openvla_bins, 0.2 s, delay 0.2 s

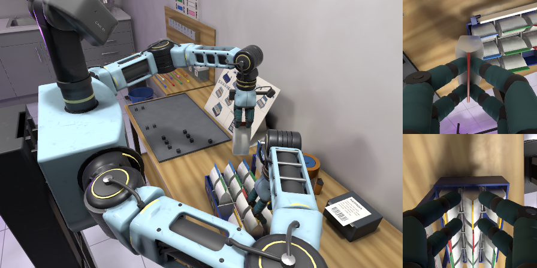R 171 204 701, 0 81 59, -98 13 -18, 18, tips 18 -17 131, 19 17 131, -19 17 131, -19 -17 131. L 136 -34 900, 1 82 58, -1 58 -82, 0, tips 19 5 130, 19 -8 130, -19 -8 130, -19 5 130. Base. Camera 768, -1 -82 -57

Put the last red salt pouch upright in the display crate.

129 128 127 128 128 128 42 128 128 128 128 128 128 128 128 128 128 128 128 125 135 118 130 105 111 0 128 128 128 128 128 128 128 128 128 128 128 128 128 128 128
